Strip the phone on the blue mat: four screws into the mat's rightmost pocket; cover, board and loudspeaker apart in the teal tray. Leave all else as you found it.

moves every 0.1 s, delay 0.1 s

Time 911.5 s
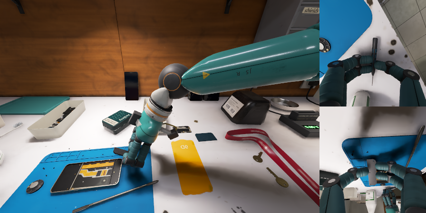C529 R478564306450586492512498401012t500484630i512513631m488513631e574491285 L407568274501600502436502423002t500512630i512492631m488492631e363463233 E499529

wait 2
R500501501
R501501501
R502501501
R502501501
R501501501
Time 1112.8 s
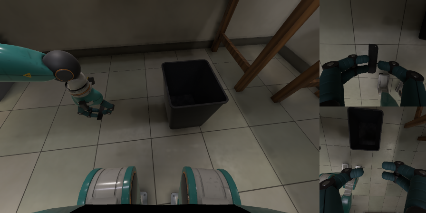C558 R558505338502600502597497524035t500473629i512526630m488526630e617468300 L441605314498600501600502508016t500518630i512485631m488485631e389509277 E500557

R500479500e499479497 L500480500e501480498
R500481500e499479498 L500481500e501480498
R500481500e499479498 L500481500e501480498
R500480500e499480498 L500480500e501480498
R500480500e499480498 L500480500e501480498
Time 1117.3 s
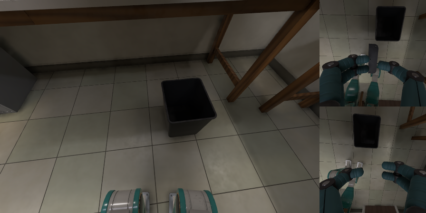C557 R558507332502600501597497524035t500473629i512526630m488526630e615466289 L509511322498600500600502508016t500519630i512486631m488485631e435462314 E500557

hold
hold
hold
hold
B502503500
B505507500
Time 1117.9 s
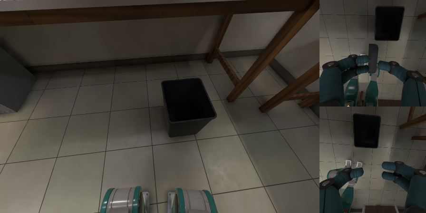C557 R558507332502600501597498524035t500473629i512526630m488526630e616466289 L510510322498600500600502508016t500519630i512486631m488485631e436461314 E500557

L499500501 B509511500
B513516500
L500500501 B517520500
B520524499
B522527499
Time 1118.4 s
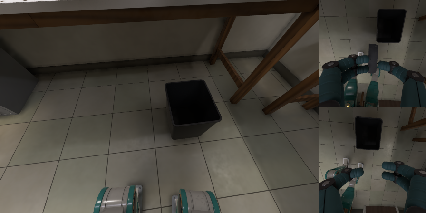C558 R557507330502600501597498523035t500473629i512526630m488526630e615466287 L509510320498600500600502508016t500519630i512486631m488485631e436461313 E500557

B524530500
B526533500
B528535499
B529536499
B530537500
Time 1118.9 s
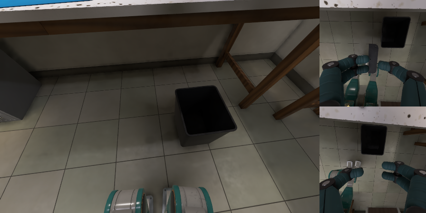C557 R558508333502600501597498524035t500473629i512526630m488526630e616468290 L510512322498600500600502509016t500519630i512486631m488485631e437462314 E500557

B530538500
B530538499
B530537499
B529535499
B527533500
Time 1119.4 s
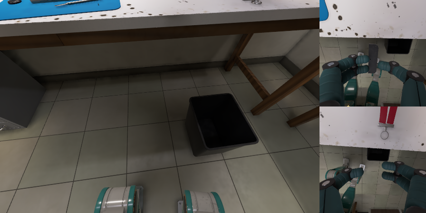C557 R555507334502600501597497524035t500473629i512526630m488526630e613466292 L507510324498600500600502509016t500519630i512486631m488485631e434461315 E500557

B525531500
B523529500
B520526499
B517522499
B514517500
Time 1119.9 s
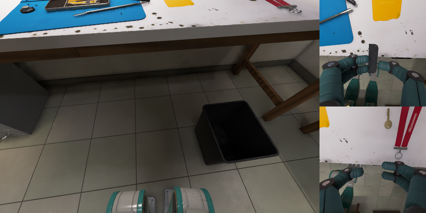C558 R557509330502600501597497525035t500473629i512526630m488526630e615468287 L509512319498600500600502509016t500519630i512486631m488485631e436463310 E500557

B511513500
B508509500
B504505500
hold
hold
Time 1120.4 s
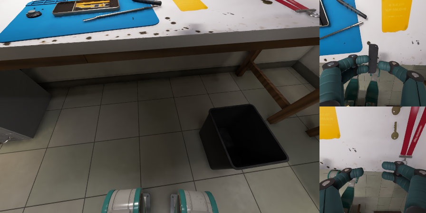C557 R561507330503600501597497523035t500473629i512526630m488526630e619466286 L513511320498600500600502508016t500519630i512486631m488485631e440461313 E500557

hold
hold
hold
hold
hold
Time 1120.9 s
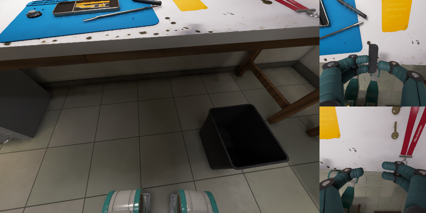C557 R562507330502600501597497523035t500473629i512526630m488526630e619466286 L514511320498600500600502508016t500519630i512486631m488485631e440461313 E500557

hold
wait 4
L500503500500489500500
L500506500500478500500
L500508499500474500500
L500507499500474500500
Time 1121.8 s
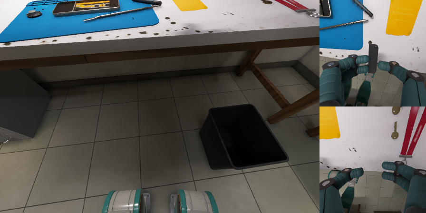C557 R562507330502600501597497523035t500473629i512526630m488526630e619466286 L513512320498600500596502528016t500519630i512486631m488485631e440462313 E500557

L500507499500474500500
L500507499500474500500
L499508499500474500500
L500507500500473500500
L500507500500473500500
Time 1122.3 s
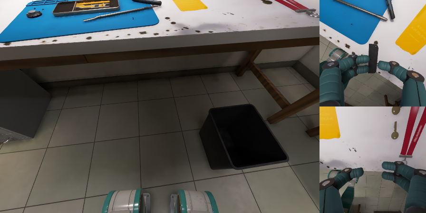C557 R562507330502600501597497523035t500473629i512526630m488526630e619466286 L513516320498600498571502570016t500519630i512486631m488485631e440466312 E500557

L500507499500474500500
L500508499501474500500
L500507500501474500500
L499507499500474500500
L499507499500474500500
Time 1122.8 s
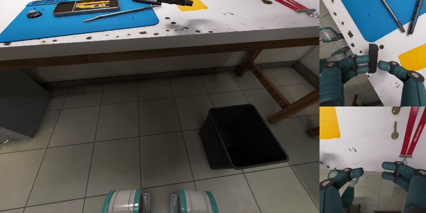C557 R562507330502600501597497523035t500473629i512526630m488526630e619466286 L513520319499600498529502596016t500519630i512486631m488485631e439470311 E500557

L500508500500474500500
L500508500500474500500
L500507499500474500500
L500506499500476500500
L499504500500485500500
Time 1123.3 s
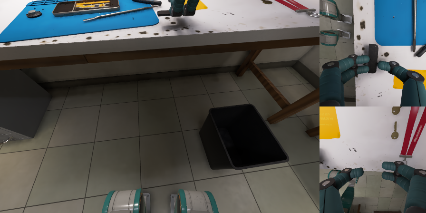C557 R562507330502600501597497523035t500473629i512526630m488526630e619466286 L513524319500600498480502598016t500519630i512486631m488485631e439474310 E500557

hold
L500500500
L500500500500500500500
hold
L500500500
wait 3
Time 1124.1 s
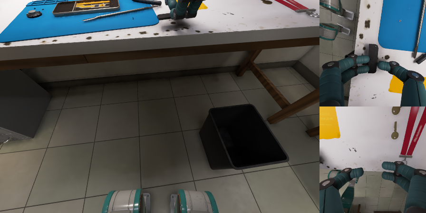C557 R562507330502600501597497523035t500473629i512526630m488526630e619466286 L513525319500600498471502596016t500519630i512486631m488485631e439475310 E500557

hold
hold
hold
hold
hold
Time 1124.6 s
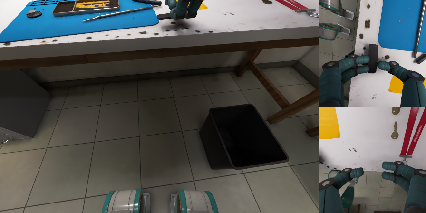C557 R562507330502600501597497523035t500473629i512526630m488526630e619466286 L513525319500600498471502596016t500519630i512486631m488485631e439475310 E500557

L501505499
L502510498
hold
L501502499
hold
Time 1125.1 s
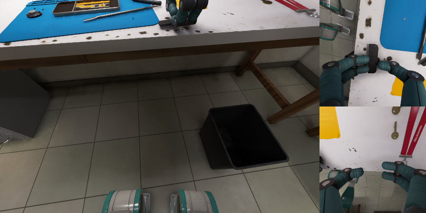C557 R562507330502600501597497523035t500473629i512526630m488526630e619466286 L514528318500600498471502596016t500519630i512486631m488485631e439476309 E500557

hold
hold
hold
hold
hold
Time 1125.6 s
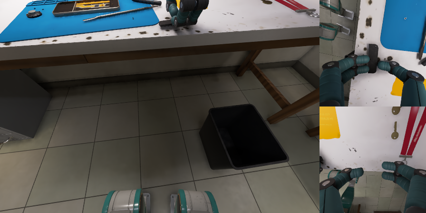C557 R562507330502600501597497523035t500473629i512526630m488526630e619466286 L514528318500600498471502596016t500519630i512486631m488485631e439476309 E500557

hold
Lm500501500
L500501500
L500502500
L500503500
L500503500m500501499
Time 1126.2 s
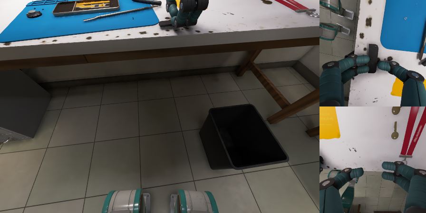C557 R562507330502600501597497523035t500473629i512526630m488526630e619466286 L514528318500600498471502596016t500518630i512486631m488485631e439477309 E500557

L500503500
L500502500
L500500500
Lm500502500
Li500501500
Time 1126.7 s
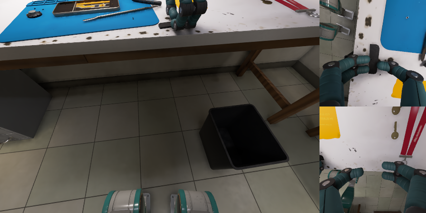C557 R562507330502600501597497523035t500473629i512526630m488526630e619466286 L514529318500600498471502596014t500517629i512487630m488486630e439477309 E500557

hold
Lt500499500i500501500
Li500501500
hold
hold
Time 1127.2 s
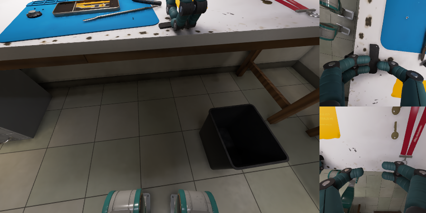C557 R562507330502600501597497523035t500473629i512526630m488526630e619466286 L514529318501600498471502596013t500517629i512487631m488487631e439477309 E500557

hold
hold
hold
hold
L501500499
hold
L500500500
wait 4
Lt500499500i500501500
Lt500501500i500499500m500499500
Lt500503500i500497500m500497500
Lt500505500i500495500m500495500
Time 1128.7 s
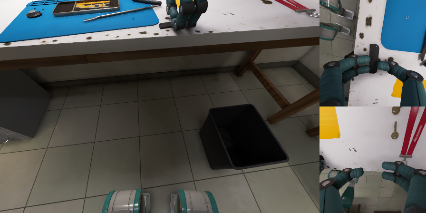C557 R562507330502600501597497523035t500473629i512526630m488526630e619466286 L514529318500600498471502596013t500517629i512487631m488487631e439477309 E500557

Lt500505500i500493500m500493500
hold
hold
hold
hold
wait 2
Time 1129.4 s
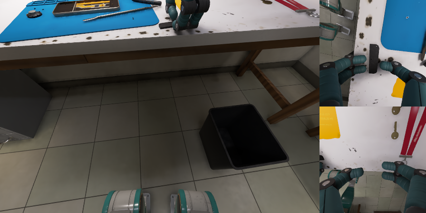C557 R562507330502600501597497523035t500473629i512526630m488526630e619466286 L514529318500600498471502596026t500523629i512479631m488479631e439477309 E500557

hold
L500499500
L500498500
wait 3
L496500499
L493500498
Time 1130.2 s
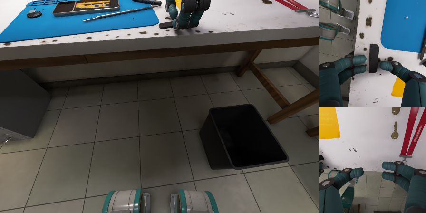C557 R562507330502600501597497523035t500473629i512526630m488526630e619466286 L514528318501600498471502596026t500523629i512479631m488479631e439477309 E500557

hold
L498500500
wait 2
L500501500
L500502500
L500503500
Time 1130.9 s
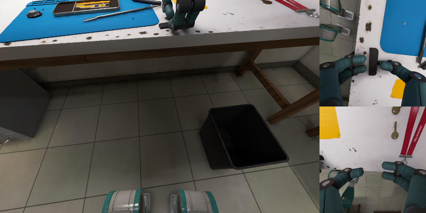C557 R562507330502600501597497523035t500473629i512526630m488526630e619466286 L512528318501600498471502596026t500523629i512479631m488479631e437477309 E500557

L500503500
L500503500
L500500500
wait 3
Lt500499501
hold
Lt500496500i500503500m500503500
Lt500494500i500505500m500505500
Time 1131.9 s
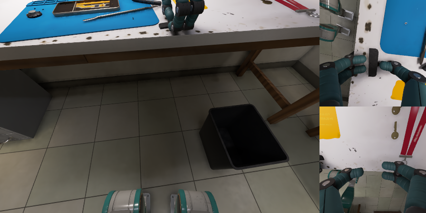C557 R562507330502600501597497523035t500473629i512526630m488526630e619466286 L512529318500600498471502596025t500522630i512479631m488479631e437477309 E500557

Lt500495500i500505500m500505500
Li500505500m500505500
Lt500498500i500505500m500505500
Lt500497500i500505500m500505500
Lt500501500i500501500m500501500
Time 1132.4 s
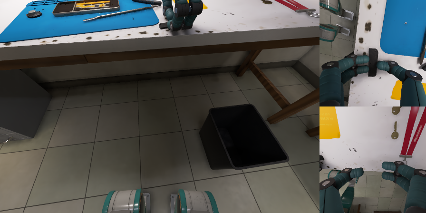C557 R562507330502600501597497523035t500473629i512526630m488526630e619466286 L512529318501600498471502596014t500516630i512486631m488485631e437477309 E500557

Lt500500499i500501499m500501499
hold
Lt500497499i500502499m500502499
L500501500
hold
Lt500498499
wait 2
L500498500
L501494501501500499500
L507488505502498494500
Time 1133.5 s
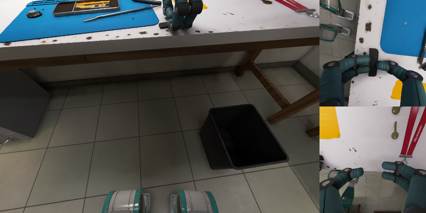C557 R562507330502600501597497523035t500473629i512526630m488526630e619466286 L512528318501600498471502596013t500516629i512487631m488487631e437477309 E500557

L513485509504496490500t500499500
L516489511504495489500
L516495512504496489500
L516498512504496490500t500499499
L516498512504496490500
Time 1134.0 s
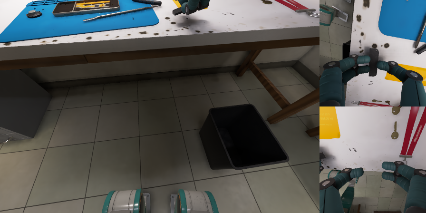C557 R562507330502600501597498523035t500473629i512526630m488526630e619466286 L520523323518598505465502594012t500517630i512487631m488487631e436477309 E500557

L518500514505496487500m500501500
L518503516507496485500
L511506511506496488500
L503507503503497493500i500501500
L500505500
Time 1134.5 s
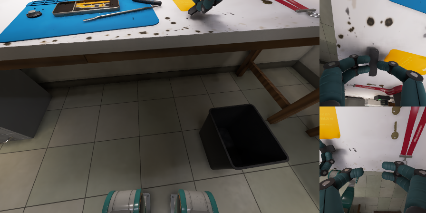C557 R562507330502600501597498523035t500473629i512526630m488526630e619466286 L528524330538591515459502591012t500517630i512487631m488487631e433483307 E500557

L500501500501500499500
hold
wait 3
L500501500
L499501501
hold
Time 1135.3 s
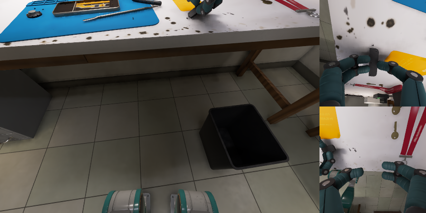C557 R562507330502600501597497523035t500473629i512526630m488526630e619466286 L528525330539591516458502591012t500517629i512487631m488487631e432484306 E500557

hold
hold
L499500499
L498500498
L496500498
L495500498
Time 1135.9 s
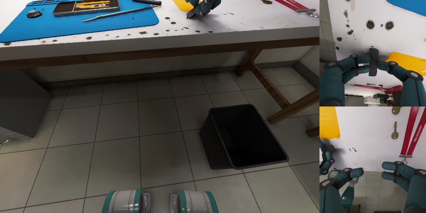C557 R562507330502600501597498523035t500473629i512526630m488526630e619466286 L527525329539591516458502591012t500517629i512487631m488487631e431485306 E500557

L494500498
L494499497
L495499497
L495500498
L495500498
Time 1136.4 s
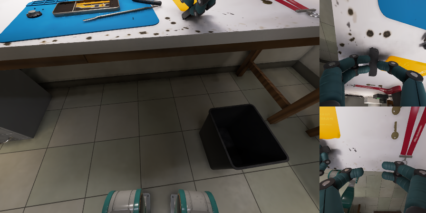C557 R562507330502600501597498523035t500473629i512526630m488526630e619466286 L524525328539591516458502591013t500517629i512487631m488487631e428485305 E500557

L494500498
L494500497
L494500497
L495500498
L495501498
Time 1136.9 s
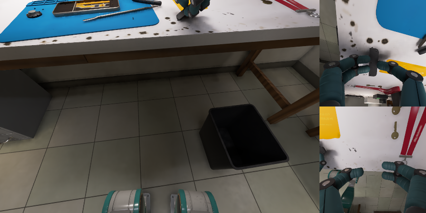C557 R562507330502600501597498523035t500473629i512526630m488526630e619466286 L521525327539591516458502591013t500517629i512487631m488487631e425485304 E500557

L495500497
L495500498
L496500499
hold
hold
